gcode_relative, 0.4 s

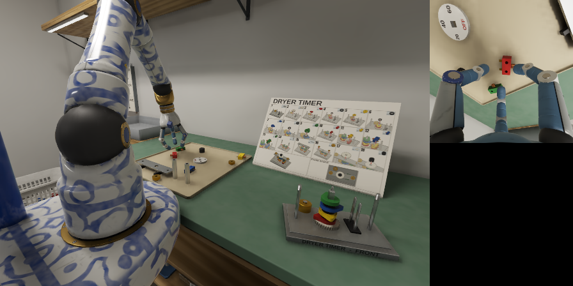R 490 258 64, 15 -5 -99, -30 95 -10, 49, tips 0 -33 147, 28 16 146, -28 16 146. Base. Camera -96 -367 320, 79 55 -29, 57 -82 0

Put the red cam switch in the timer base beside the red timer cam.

G91 G1 X-0.2 Y1.3 Z-4.8 A0.0 B0.0 C0.0 S50.0
